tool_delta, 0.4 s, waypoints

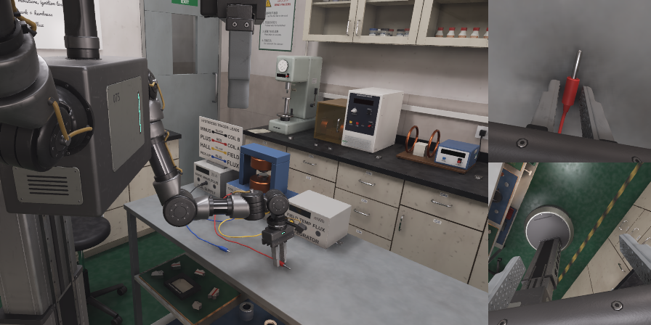R -3 52 418, 0 100 0, -1 0 -100, 110. L 151 694 1016, 12 98 -13, -73 0 -68, 24. Base. Camera 709, 1 32 95, 100 -4 0

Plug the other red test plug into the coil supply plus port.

R500500500 L500500499500500500476
